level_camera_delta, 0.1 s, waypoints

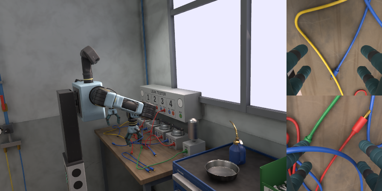R -111 615 1533, 0 100 -1, -86 -1 -52, 70, tips 19 -43 131, 19 43 131, -19 45 131, -19 -44 131. L -317 571 1940, 0 100 0, 93 0 37, 76, tips 18 46 131, 19 -46 131, -19 -46 131, -19 45 131. Base. Camera 674, -1 17 99, 100 7 0

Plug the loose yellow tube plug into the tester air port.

R508454502500501500499t501502500i500500500m500500500r500499500 L500500499500500501501t500501500i500500500m500500500r500500500 B500500500
